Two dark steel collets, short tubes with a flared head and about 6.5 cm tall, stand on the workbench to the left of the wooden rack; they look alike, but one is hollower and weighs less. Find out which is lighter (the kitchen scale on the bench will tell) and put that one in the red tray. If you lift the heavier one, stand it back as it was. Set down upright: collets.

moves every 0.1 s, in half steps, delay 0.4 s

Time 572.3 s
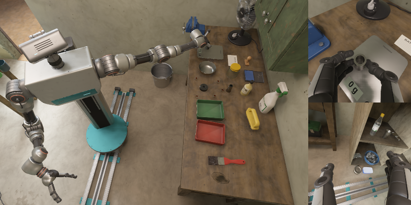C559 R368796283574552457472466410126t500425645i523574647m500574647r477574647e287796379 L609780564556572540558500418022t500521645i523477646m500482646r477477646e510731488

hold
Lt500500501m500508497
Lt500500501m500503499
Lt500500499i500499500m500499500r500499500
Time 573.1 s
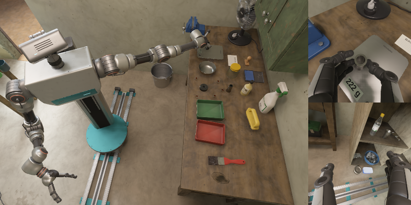C559 R368796283574552457472466410126t500425645i523574647m500574647r477574647e287796379 L609780564556572540558500418023t500523646i523477646m500482646r477477646e510730488

Li500496500m500492500r500496500
Li500498500r500498500
hold
hold
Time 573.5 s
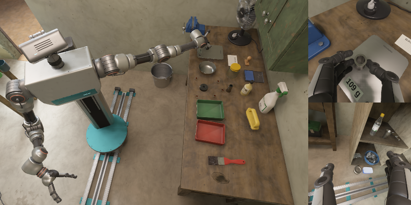C559 R368796283574552457472466410126t500425645i523574647m500574647r477574647e287796379 L609780564556572540558500418027t500524645i523475646m500479646r477474646e510730488

hold
Lt500491500i500506500m500507501r500506500
Lm500510499
Lm500511498
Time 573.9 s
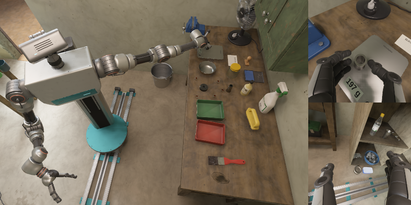C559 R368796283574552457472466410126t500425645i523574647m500574647r477574647e287796379 L609780564556572540558500418040t500530645i523471646m500472646r477471646e510730488

Lm500511497
Lm500510498
Lt500496500m500510498
Lt500495499
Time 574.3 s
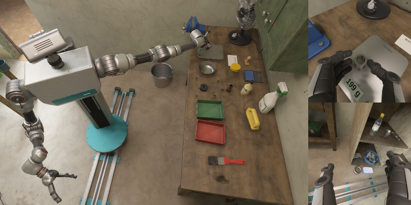C559 R368796283574552457472466410126t500425645i523574647m500574647r477574647e287796379 L609780564556572540558500418035t500527645i523473646m500474647r477473646e510730488

Lt500493498
L500502500t500491497
Lt500489497m500509497
Lt500488496
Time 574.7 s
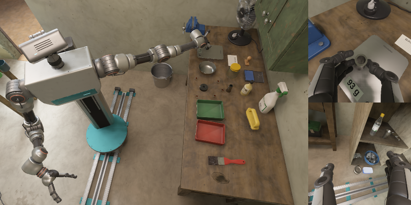C559 R368796283574552457472466410126t500425645i523574647m500574647r477574647e287796379 L609780564556572540558500418023t500523645i523477646m500483645r477477646e510730488

hold
L500498500
L500482500
L500460498
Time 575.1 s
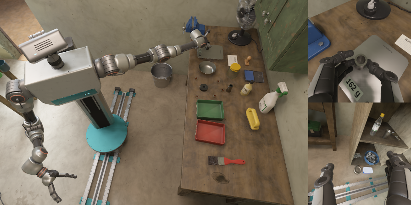C559 R368796283574552457472466410126t500425645i523574647m500574647r477574647e287796379 L609780564557572540558500418022t500522645i523477646m500482646r477477646e510731488

L499436492
L498418480
L494424453500504498500
L492440427500506498500
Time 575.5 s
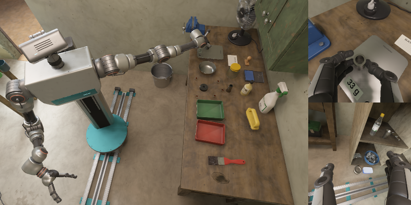C559 R368796283574552457472466410126t500425645i523574647m500574647r477574647e287796379 L609779564556572540558500418022t500520645i523477646m500481646r477477646e510732488

L492464409500510500500e484564477
L490482399500514502500e480562476
L489494397500514500500
L489498397498516500500
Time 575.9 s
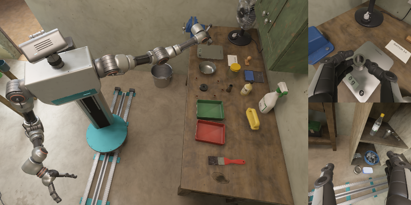C559 R368796283574552457472466410126t500425645i523574647m500574647r477574647e287796379 L608763559557572539557500418022t500520645i523477646m500480646r477477646e507739488

L491500397498518500500
L491500397498520500500e482540474
L489500397500520502500e484536479
L489500397500520502500e486532477
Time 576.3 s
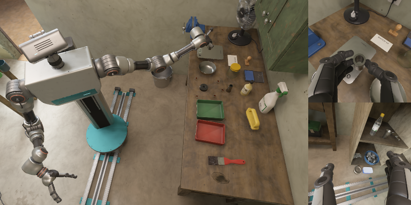C559 R368796283574552457472466410126t500425645i523574647m500574647r477574647e287796379 L606758538560571535550501413022t500520645i523477646m500480646r477477646e503753482

L491500397498522500500e486528475
L491500397498522500500e488524477
L489500397498522502500e490522477
L489500397498524502500e492520477
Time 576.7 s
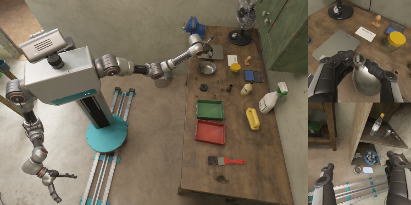C559 R368796283574552457472466410126t500425645i523574647m500574647r477574647e287796379 L603758515565572527537501407022t500520645i523477646m500480646r477477646e499763476

L491500397498524500500e492518477
L491500397500524500500e494516477
L489500397500524500500e496512478
L488500399498524500500e496510480
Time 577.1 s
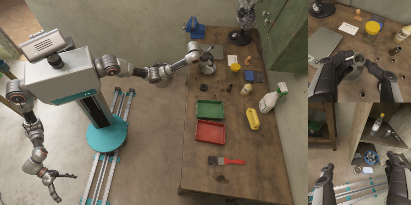C559 R368796283574552457472466410126t500425645i523574647m500574647r477574647e287796379 L601758492568572516523500403022t500520645i523477646m500480646r477477646e496769470

L491500397498524500500e500508480
L491500397500524502500e502506478
L488500399500522502500e504504476
L488500399498522500500e504504476
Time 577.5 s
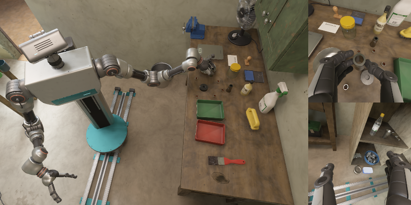C559 R368796283574552457472466410126t500425645i523574647m500574647r477574647e287796379 L598758469570572504505501400022t500520645i523477646m500480646r477477646e494773465

L488500399498522500500e504502476
L488498399498520500500e506498474
L490498399498518500500e508498475
L490500399500518500500
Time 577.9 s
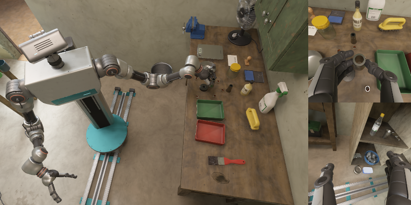C559 R368796283574552457472466410126t500425645i523574647m500574647r477574647e287795379 L596758446569572492488501401022t500520645i523477646m500480646r477477646e495774460

L488500401500518500500
L488498401498518500500
L488498399498516500500e513492469
L488498399500512500500e515488467
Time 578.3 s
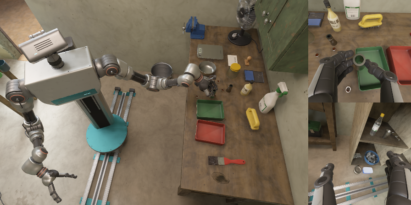C559 R368796283574552457472466410126t500425645i523574647m500574647r477574647e287795379 L594758423567572481473500404022t500520645i523477646m500480646r477477646e496774455

L488498399500510500500e513488459
L488498399498508500500e512488453
L490504403e508490451
L490510409e504494450
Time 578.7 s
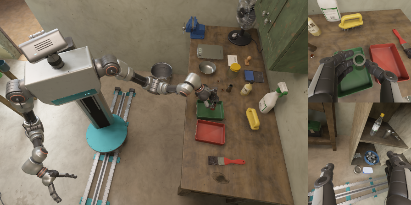C559 R368796283574552457472466410126t500425645i523574647m500574647r477574647e287796379 L592758403565572474463500407022t500520645i523477646m500480646r477477646e499773448

L490524427e495502461
L494536449
L496538476
L499532494
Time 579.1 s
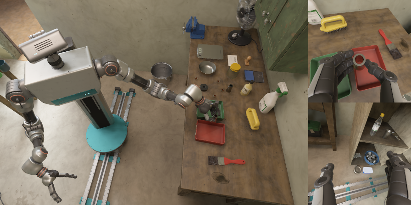C559 R368796283574552457472466410126t500425645i523574647m500574647r477574647e287795379 L589759378563572470457500410022t500520645i523477646m500480646r477477646e501770437

L498518500
hold
hold
hold
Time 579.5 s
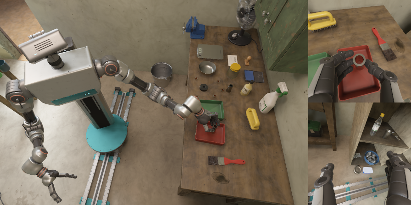C559 R368796283574552457472466410126t500425645i523574647m500574647r477574647e287795379 L588766366563572470457500410022t500520645i523477646m500480646r477477646e500771431

L500516502
L498534504
L498546502
L498550502e485516513
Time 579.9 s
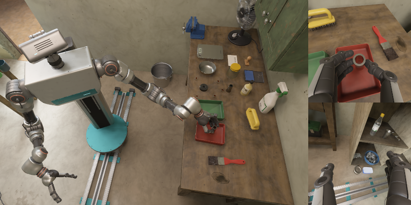C559 R368796283574552457472466410126t500425645i523574647m500574647r477574647e287795379 L588768366563572470457500410022t500520645i523477646m500480646r477477646e499772431

L498544500e489512513
L500532500
L500520500
L500510502
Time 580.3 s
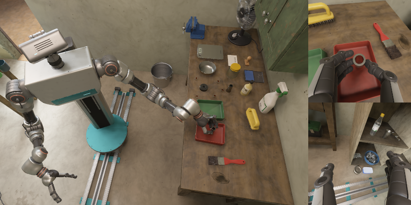C559 R368796283574552457472466410126t500425645i523574647m500574647r477574647e287795379 L587773366563572469456500410022t500520645i523477646m500480646r477477646e496775433

L498504500
L498504500
hold
hold
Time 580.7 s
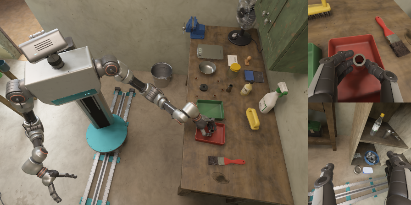C559 R368796283574552457472466410126t500425645i523574647m500574647r477574647e287796379 L587782366563572470457500410022t500520645i523477646m500480646r477477646e494777435

Lt500501500m500506498
Lt500501500m500501500
Li500499500m500499500r500499500
Lt500500499i500498500m500497500r500498500
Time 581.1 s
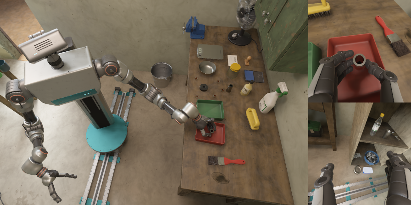C559 R368796283574552457472466410126t500425645i523574647m500574647r477574647e287795379 L587783366563571469457500410022t500520644i523477646m500480646r477477646e493778435

Lt500501500i500497500m500497500r500497500
Lt500502500i500496500m500497500r500496500
Lt500510500i500491500m500491500r500491500
Lt500515500i500487500m500487500r500487500
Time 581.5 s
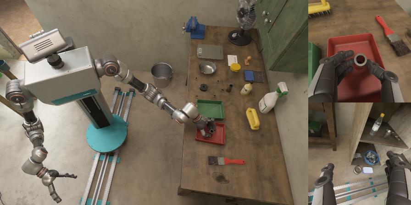C559 R368796283574552457472466410126t500425645i523574647m500574647r477574647e287796379 L587783366563572469457500410024t500522645i523477646m500480646r477477646e493778435

Li500490500r500490500
Li500496500r500496500
hold
hold
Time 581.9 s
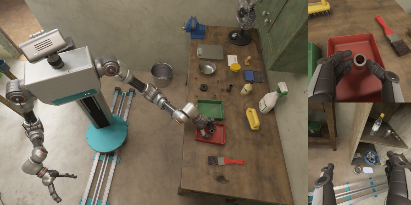C559 R368796283574552457472466410126t500425645i523574647m500574647r477574647e287796379 L587784366563572470457500410035t500526645i523470646m500474647r477470646e493778435

L500494500m500499500
L500484500
L498468502
L498450502
L494434503
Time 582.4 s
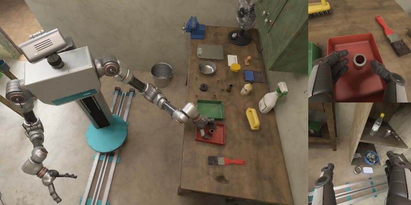C559 R368796283574552457472466410126t500425645i523574647m500574647r477574647e287796379 L587784366563572470457500410054t500537645i523464646m500465646r477464646e493778435

L485422507498500496500e518484502
L473418512495500490500
L464426517493500483500
L462438519492500481500
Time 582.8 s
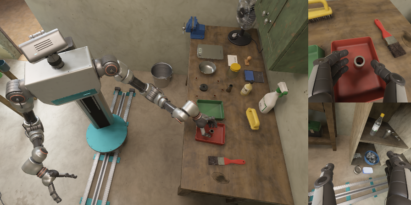C559 R368796283574552457472466410126t500425645i523574647m500574647r477574647e287796379 L587777366563572469456500410055t500537645i523464646m500464646r477464646e495776434

L464454519493500485500
L469468515495500490500
L477476512497500492500e493508515
L485484507e497502512
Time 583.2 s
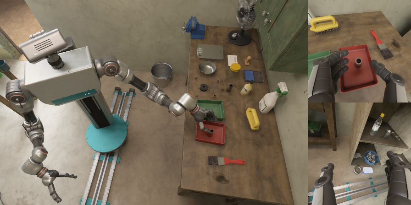C559 R368796283574552457472466410126t500425645i523574647m500574647r477574647e287796379 L581759369568565467457500410055t500537645i523464646m500464646r477464646e496775435

Le500500504
hold
hold
L500500500
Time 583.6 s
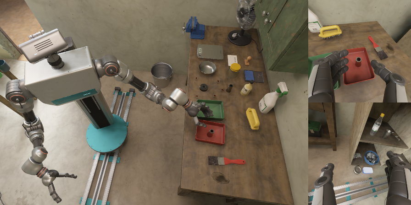C559 R368796283574552457472466410126t500425645i523574647m500574647r477574647e287796379 L575751372574557465457500410055t500537645i523464646m500464646r477464646e493778438

hold
hold
hold
hold
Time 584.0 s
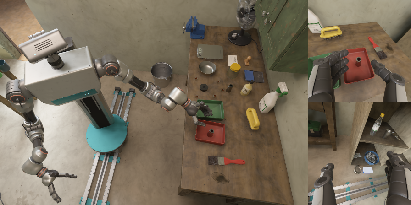C559 R368796283574552457472466410126t500425645i523574647m500574647r477574647e287796379 L574750373574557464457500410055t500537645i523464646m500464646r477464646e493778439

hold
hold
hold
hold
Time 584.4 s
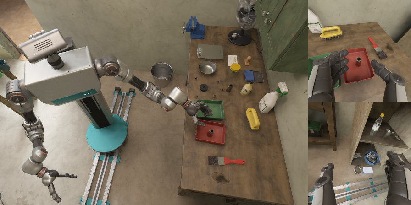C559 R368796283574552457472466410126t500425645i523574647m500574647r477574647e287796379 L574750373574557465457500410055t500537645i523464646m500464646r477464646e493778439

hold
hold
hold
hold
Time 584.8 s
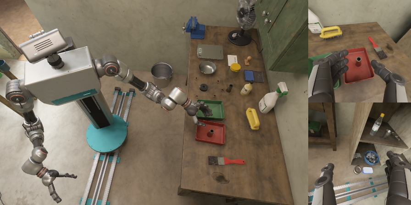C559 R368796283574552457472466410126t500425645i523574647m500574647r477574647e287796379 L574750373574557465457500410055t500537645i523464646m500464646r477464646e493778439

done
